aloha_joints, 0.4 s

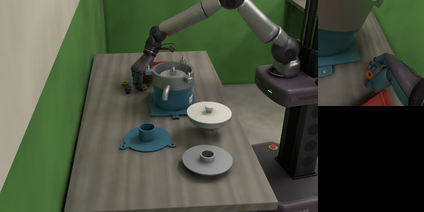R joints 6 48 -23 77 64 53 -93, 656 -111 15, 0 0 -100, 81 58 0, 32, tips 15 22 124, 24 69 126, 6 68 126, -10 40 66, -22 39 60. Torso joints 490. Base. Camera 996 1455 784, -22 -85 -48, -97 25 0
[0.110, 0.829, -0.398, 1.342, 1.112, 0.924, -1.631, 0.33, 0.015, 0.022, 0.124, 0.024, 0.069, 0.126, 0.006, 0.068, 0.126, -0.010, 0.040, 0.066, -0.022, 0.039, 0.060, 0.490, 0.000, 0.000, 0.000]

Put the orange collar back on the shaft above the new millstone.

[0.110, 0.831, -0.398, 1.343, 1.111, 0.924, -1.631, 0.07, 0.015, 0.029, 0.125, 0.024, 0.060, 0.126, 0.006, 0.058, 0.126, -0.010, 0.041, 0.066, -0.021, 0.039, 0.059, 0.490, 0.000, 0.000, 0.000]
